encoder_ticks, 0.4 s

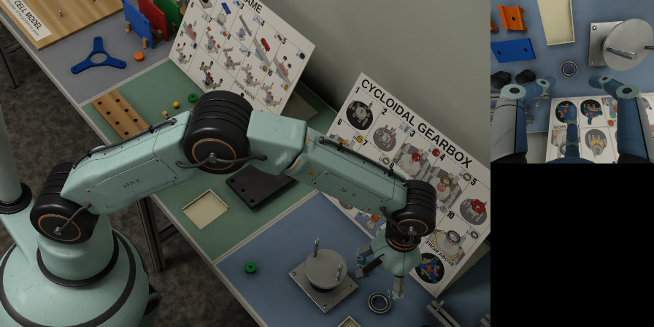R joints 48 39 72 7 63 -108, 398 -444 128, 0 1 -100, 54 84 0, 59, tips 0 -38 147, 33 19 147, -32 18 146. Torso joints 270. Base. Camera -164 -708 1265, 37 46 -81, 78 -62 0
2591,2496,2869,2127,2770,821,59,0,-38,147,33,19,147,-32,18,146,270,0,0,2048

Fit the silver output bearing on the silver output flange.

2590,2544,2872,2131,2718,815,59,0,-38,147,33,19,146,-32,18,146,270,0,0,2048
